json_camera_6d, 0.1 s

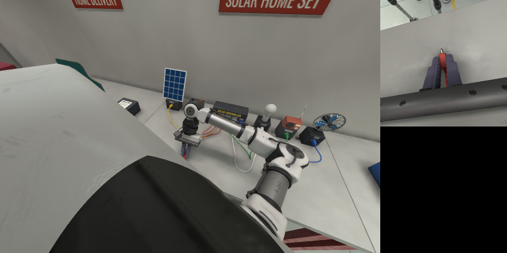R -25 136 606, -17 92 36, -92 -28 27, 11. Base. Camera 545, 0 -70 -71
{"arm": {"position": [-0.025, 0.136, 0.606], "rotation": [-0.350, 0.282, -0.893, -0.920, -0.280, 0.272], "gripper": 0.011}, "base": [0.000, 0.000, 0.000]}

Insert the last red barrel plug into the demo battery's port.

{"arm": {"position": [-0.025, 0.130, 0.601], "rotation": [-0.357, 0.280, -0.891, -0.917, -0.286, 0.278], "gripper": 0.000}, "base": [0.000, 0.000, 0.000]}
